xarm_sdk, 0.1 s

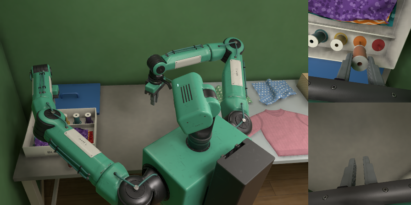R 467 -174 203, 0 0 -100, -33 94 0, 15. L 813 203 124, 1 0 -100, 57 82 0, 28. Base. Camera -329 563 1136, 55 -51 -66, -65 -76 5
right.set_servo_cartesian([466.8, -173.9, 203.0, 180.0, 0.2, -160.8])
right.set_gripper_position(114)
left.set_servo_cartesian([812.5, 203.2, 124.0, 179.9, 0.4, 145.6])
left.set_gripper_position(218)
base.move(0.0, 0.0, 0.0)

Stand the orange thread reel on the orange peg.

right.set_servo_cartesian([466.9, -174.0, 202.9, 180.0, 0.2, -160.8])
left.set_servo_cartesian([812.7, 202.8, 119.9, 179.9, 0.4, 145.6])
left.set_gripper_position(189)
